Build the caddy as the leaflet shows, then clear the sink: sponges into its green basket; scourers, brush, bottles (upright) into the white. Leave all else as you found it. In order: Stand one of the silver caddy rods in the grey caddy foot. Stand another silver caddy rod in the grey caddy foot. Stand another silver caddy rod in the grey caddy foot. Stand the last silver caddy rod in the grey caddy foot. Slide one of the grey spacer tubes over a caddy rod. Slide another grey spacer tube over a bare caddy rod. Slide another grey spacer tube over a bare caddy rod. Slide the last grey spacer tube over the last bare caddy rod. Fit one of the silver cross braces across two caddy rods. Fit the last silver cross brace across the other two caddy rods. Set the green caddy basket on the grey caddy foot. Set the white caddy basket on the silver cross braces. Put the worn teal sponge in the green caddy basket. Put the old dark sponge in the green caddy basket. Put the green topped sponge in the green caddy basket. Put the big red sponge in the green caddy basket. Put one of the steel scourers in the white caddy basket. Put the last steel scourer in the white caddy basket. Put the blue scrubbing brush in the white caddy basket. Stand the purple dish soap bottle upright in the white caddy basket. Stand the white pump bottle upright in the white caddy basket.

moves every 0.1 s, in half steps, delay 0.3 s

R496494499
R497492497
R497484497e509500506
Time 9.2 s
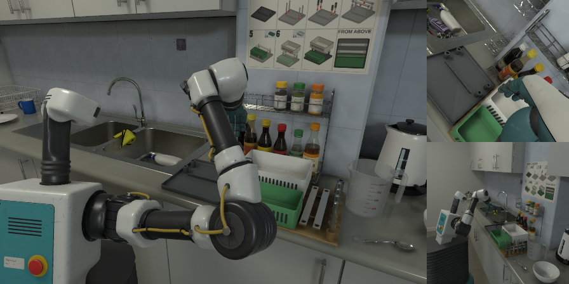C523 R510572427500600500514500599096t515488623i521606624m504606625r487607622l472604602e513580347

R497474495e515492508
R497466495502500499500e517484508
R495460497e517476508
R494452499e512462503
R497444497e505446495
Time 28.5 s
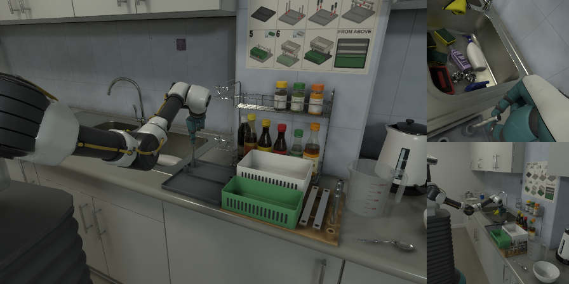C523 R479600499500600503478497598001t515534624i516556626m506545563r490543556l478542551e451570407

R499508498
R499508498
R499508498
hold
R496498499
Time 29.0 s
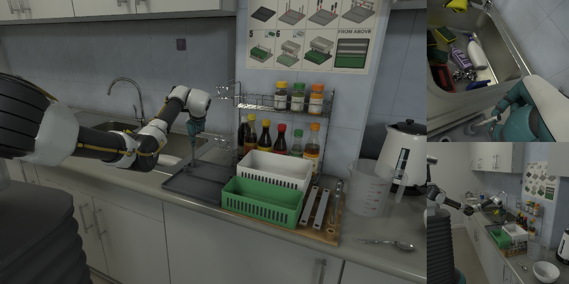C523 R479603499500600503478497598001t515534624i516556626m506545563r490543556l478542551e450570406

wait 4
Rt501506498i501495498
Rt500501500i500499500
Rt500498500i500502500
Rt500496500i500504500
Rt500492500i499509500m500500502r500499501l500499501
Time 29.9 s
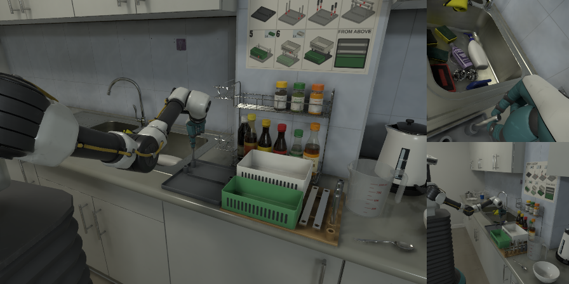C523 R479604499500600503478497598002t515534624i516557626m506545563r490543556l478542551e450571406

Rt500491500i499511500m500501504r500500503l500500503
Rt500496500i499507500m500499506r500499504l500499504
Rm500497506r500497505l501497504
Rm500498505r500498506l501498505
Rm500500505l501499503
R499488498m500500502r500501503
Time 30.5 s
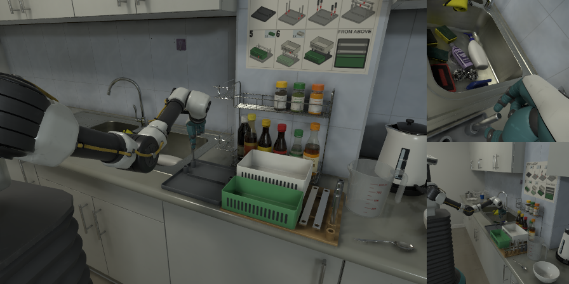C523 R479604499500600503478497598016t515525624i515567626m506545568r490542560l478541554e450571406

R499464498m500500502r500500502l500500502
R511448490498506500500
R543454467494522499500m500501501
R573468446490538498500m500501501
R587480430490548498500
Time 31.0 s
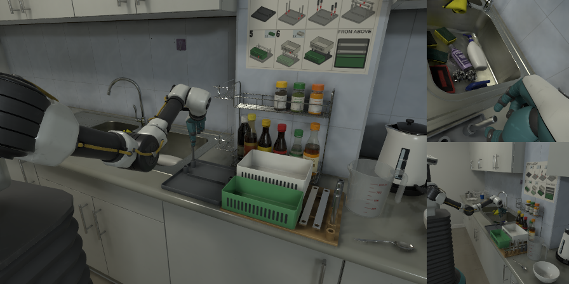C523 R479600499500600503479497598014t515526624i515568626m506543573r490540565l479539559e450570406

R591484423490552500500
R588490418489554502500
R586490418491554502500
R582492415493554502500
R581492412495556505500
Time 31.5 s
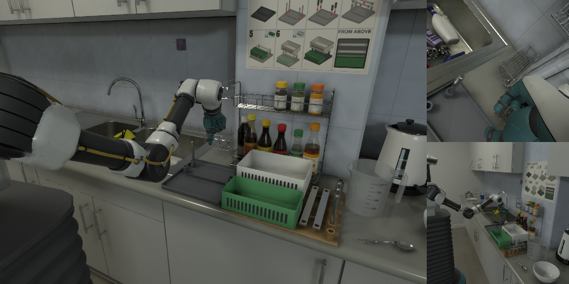C523 R500594483500600495518505598014t515526624i515568626m506544574r490540566l478539560e458574400

R583492411495558505500
R583494413495558503500
R585494413496558501500
R585496413498558501500
R587494414498558500500
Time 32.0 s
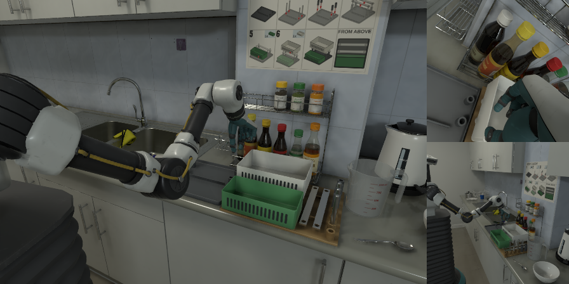C523 R523592459492599492565511576014t515526624i515568626m506544574r490540566l478539560e471579388

R586494416498558500500
R586492418499558498500
R586492418499558494500
R586492416500556492500
R584490415500556492500
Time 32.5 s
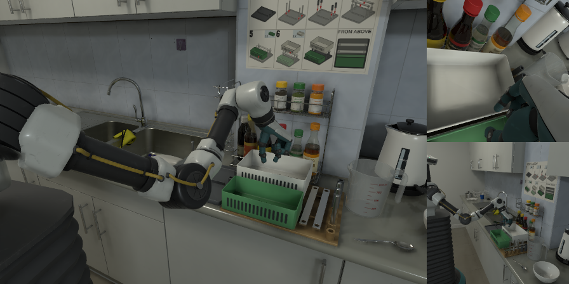C523 R547592437488599496594513531014t515526624i515568626m506544574r490540566l478539560e483576375

R582490415498554489500
R579490412497552487500
R571492412495550485500
R558498423495542486500
R534510453496526491500
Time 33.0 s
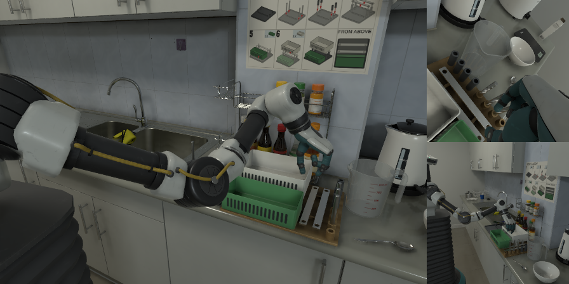C523 R571591414494600501598506480014t515526624i515568626m506544574r490540566l478539560e492570368

R514518477498512493500
R502512492499504496500
hold
hold
hold
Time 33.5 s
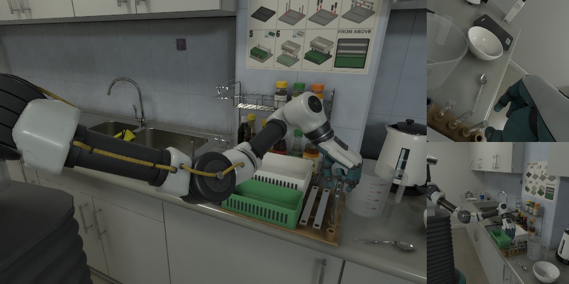C523 R583593400503600498589497454014t515526624i515568626m506544574r490540566l478539560e495566366

hold
R494516499
R492534500
R492540498
R494534499
R497520497
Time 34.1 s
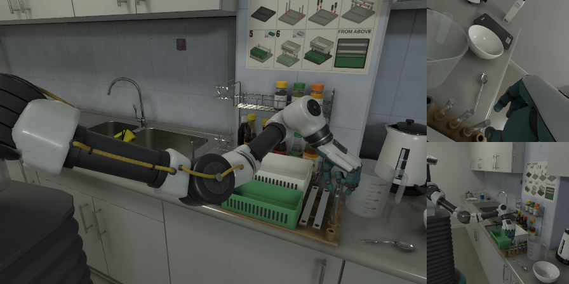C523 R582596401503600498589496454014t515526624i515568626m506544574r490540566l478539560e495567365

hold
hold
hold
Rt500505500i500494500
hold
Ri500494500
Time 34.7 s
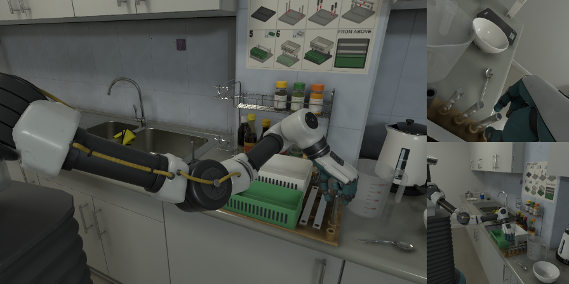C523 R582603401503600498589496454014t515526624i515568626m506544574r490540566l478539560e494570364

Rt500504500i501493500
Ri501494500
Rt500504500i501493500
Rt500504500i501493499
Rt500502500i500496499
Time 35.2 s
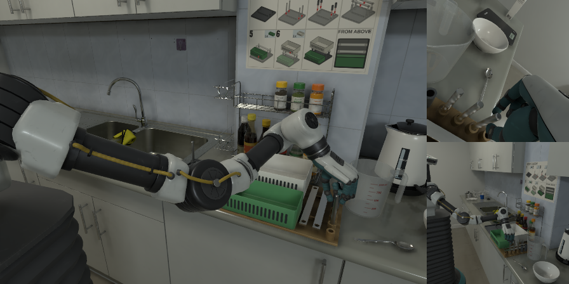C523 R582603401503600498589496454004t515532624i516559626m506544574r490540566l478539560e494570364

Rt500506498i501493497m500500499r500500499l501500499
Rt501511496i502490496m500500497r500500497l501500497
R496486499
R496464499t501511497i502489497m500500497r500500497l501500497
R496448499m500500497r500500497l501500497
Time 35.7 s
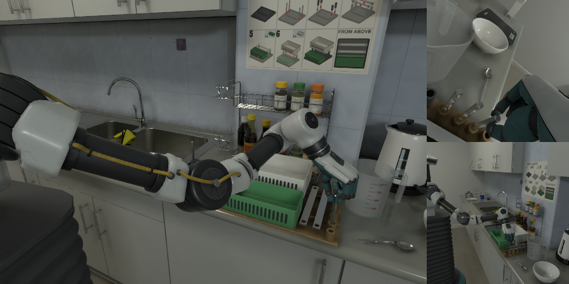C523 R582603401503600498589496454001t515533625i516555626m506544574r490540565l479539559e494570364

R493442502i501489496m500500497
R479442520501492502500m500500497r500500497l500500498
R458440547505480503500m500500497r500500497l500500498
R438444569507470504500
R424446578508464502500m500500497r500501498l500501498
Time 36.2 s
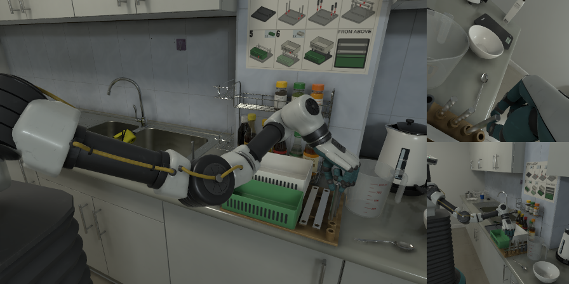C523 R581593401503600499589497455001t515534624i516555626m507544569r490540561l479539555e495568365

R412450582506460501500
R407458580506458501500
R403462579506456501500m500501498r499501499l500501499
R402468575506454501500
R399472579506452501500
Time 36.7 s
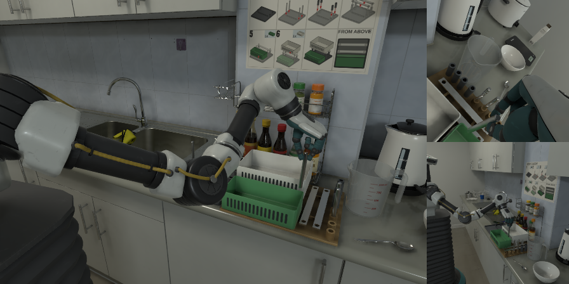C523 R563580422501600505599500484001t515534624i516555626m507544565r490541558l479540552e492570369

R401480579506452501500r500501499l500501499
R405488586504450499500
R413496596503446497500
R426512604501444494500
R444530606498444491500
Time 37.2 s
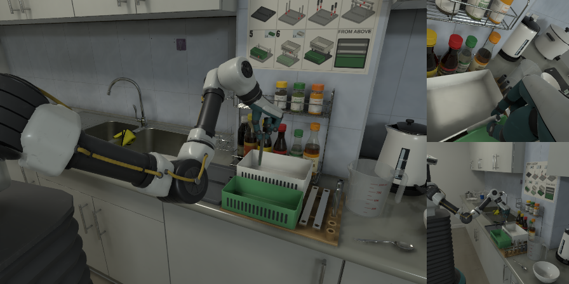C523 R537573443497600509596500527001t515534624i516555626m507545563r490542556l478542551e482576379

R465552603494446490500
R487570587492450490500
R500574560494464492500
R502564525499482496500
R501542504
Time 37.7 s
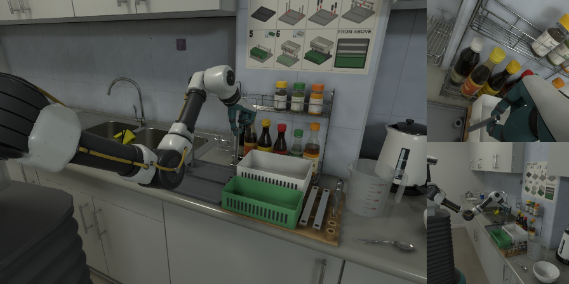C523 R522582471500600504570497571001t515534624i516555626m507545563r490542556l478542551e468575393

hold
R499500496
hold
hold
hold
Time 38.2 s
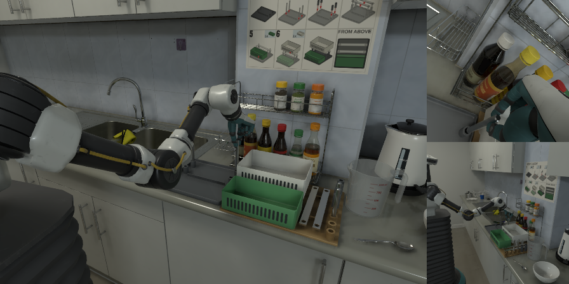C523 R523594476502600503561496579001t515534624i516555626m507545563r490542556l478542551e466576394

hold
R499496498
hold
R498496500
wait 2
R496498499
R496502499
R496506499
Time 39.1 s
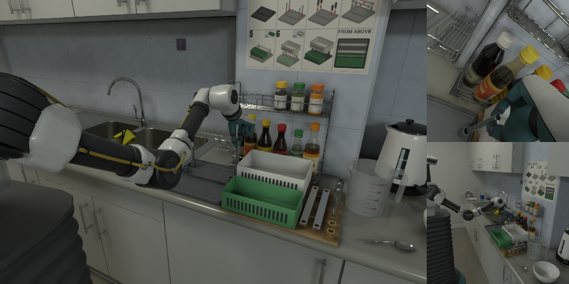C523 R523594476502600503561496579001t515534624i516555626m507545563r490542556l478542551e466576394

R496506499
R498508500
R499508498
R499508498t502511497r500501500
R499506498500500502500
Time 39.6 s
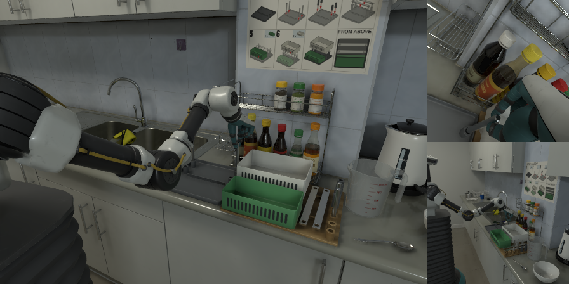C523 R523596477502600503561496579001t515534624i516555626m507545563r490542556l478542551e465577394

R499506498
R499506498
R499508498t501508498i501493498
R498508500t501505499i500496499m500499501r500500501l501499501
R498506500t501506499m500499503r500499502l501499502
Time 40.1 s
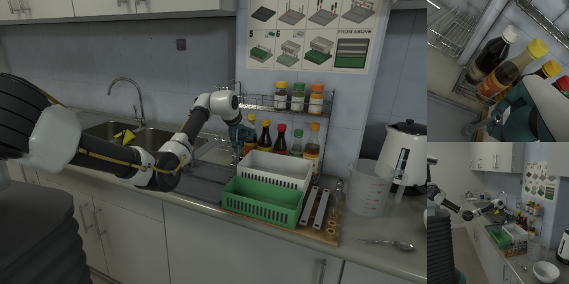C523 R523599476501600503561497579001t515534624i516555626m507545563r490543556l478542551e465577393

R496508499i501495498r500499503l501499503
R496508499m500500503
R496508499
R499506498t501506498i501494498
R499502498i501493498
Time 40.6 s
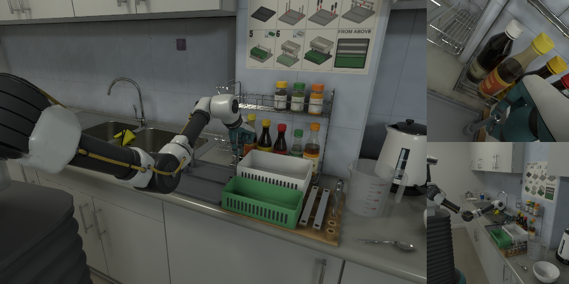C523 R523602476501600503561497579001t516534625i516556626m507544565r490542558l479541552e465578393

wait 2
Rt500503499i500496499
Rt500501500i500499500
Rt500498500i500502500
Rt500496500i500504500
Rt500491500i499511499m500500501r500499501l500500501
Ri499511499m500500502r500498503l500498503
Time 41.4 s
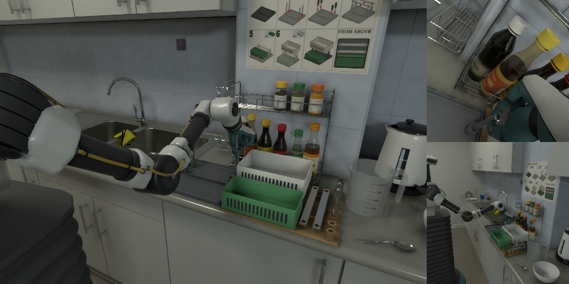C523 R523604476501600503561497579002t516534624i516556626m507544567r490542559l479541554e465578392

Rt499496500i499507500m500501503r500499505
Rm500500502l501498503
R496484499t500501500m500500502r500500502l500500502
R496460499t500501500m499500502r500500502
R512446484500506500500l500500501
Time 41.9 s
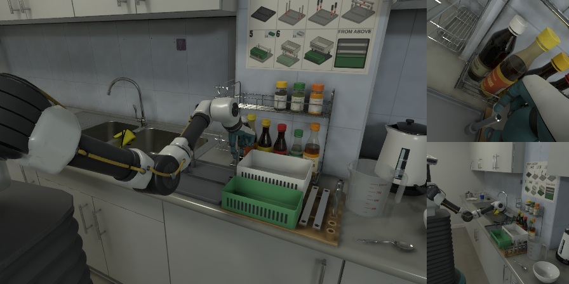C523 R523604476501600503561497579016t515525625i515567625m507545569r490540562l478539556e465579392

R542454453498520501500m500500502l500500502
R567468426494534501500m500500502
R579476412494544501500
R578478408496550501500m500500501
R576482405496554501500m500499501
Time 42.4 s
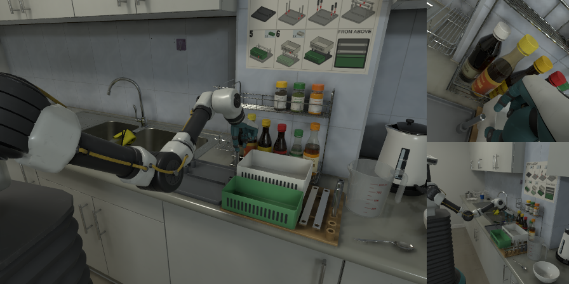C523 R527596472501600502566498575015t515526625i515568626m506544572r490540566l478539559e468577391

R575484409498558501500
R579486410500560500500
R585488411500558498500
R587492412501554496500
R585492411499550496500
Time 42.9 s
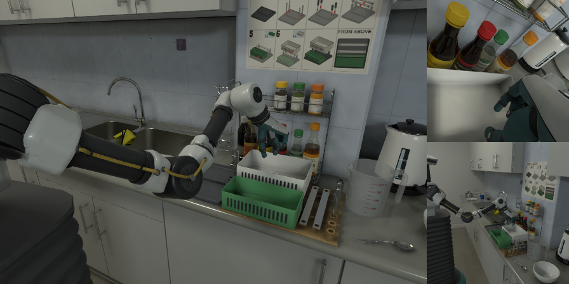C523 R549592448499600498593501537014t515526625i515568626m506544574r490540566l478539560e479575382

R583494411499544496500
R579492410501538496500
R575494409501532496500
R558500423499524496500
R533514450499514496500
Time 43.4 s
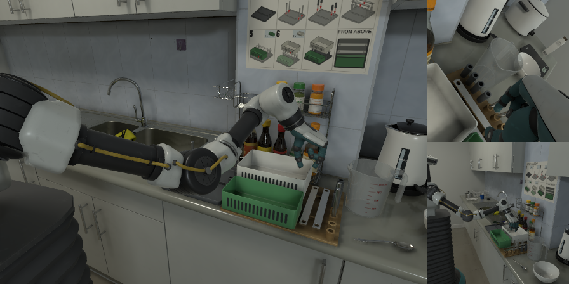C523 R572591425501600499599499489014t515526625i515568626m506543574r490540566l478539560e489568376

R512518476499506498500
R501510494
hold
hold
hold
